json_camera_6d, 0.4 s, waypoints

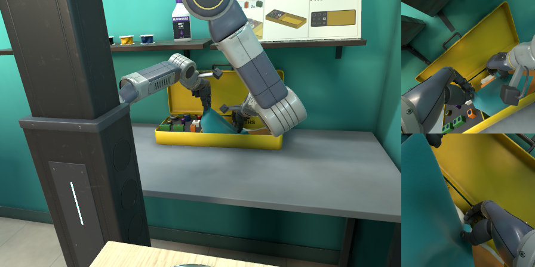R 152 -28 1185, 1 73 68, -16 -67 73, 26, tips 15 27 124, 24 68 125, 6 68 125, -10 40 66, -21 39 59. L 22 -104 1074, 17 79 59, -26 61 -74, 0, tips 14 -38 126, 23 -50 126, 8 -51 126, -10 -43 56, -22 -42 51. Base. Camera 480, -6 -92 -39
{"right": {"position": [0.152, -0.028, 1.185], "rotation": [-0.987, 0.111, -0.113, -0.159, -0.670, 0.725], "gripper": 0.026, "thumb": [0.015, 0.027, 0.124], "index": [0.024, 0.068, 0.125], "middle": [0.006, 0.068, 0.125], "ring": [-0.010, 0.040, 0.066], "little": [-0.021, 0.039, 0.059]}, "left": {"position": [0.022, -0.104, 1.074], "rotation": [0.950, 0.030, -0.311, -0.263, 0.613, -0.745], "gripper": 0.000, "thumb": [0.014, -0.038, 0.126], "index": [0.023, -0.050, 0.126], "middle": [0.008, -0.051, 0.126], "ring": [-0.010, -0.043, 0.056], "little": [-0.022, -0.042, 0.051]}, "base": [0.000, 0.000, 0.000]}

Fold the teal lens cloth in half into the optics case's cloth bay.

{"right": {"position": [0.152, -0.028, 1.186], "rotation": [-0.987, 0.105, -0.125, -0.163, -0.671, 0.724], "gripper": 0.027, "thumb": [0.015, 0.026, 0.125], "index": [0.024, 0.067, 0.125], "middle": [0.006, 0.068, 0.125], "ring": [-0.010, 0.040, 0.066], "little": [-0.022, 0.039, 0.060]}, "left": {"position": [0.026, -0.116, 1.092], "rotation": [0.950, 0.029, -0.311, -0.263, 0.613, -0.745], "gripper": 0.000, "thumb": [0.017, -0.060, 0.118], "index": [0.021, -0.040, 0.122], "middle": [0.006, -0.041, 0.121], "ring": [-0.010, -0.043, 0.056], "little": [-0.021, -0.041, 0.052]}, "base": [0.000, 0.000, 0.000]}
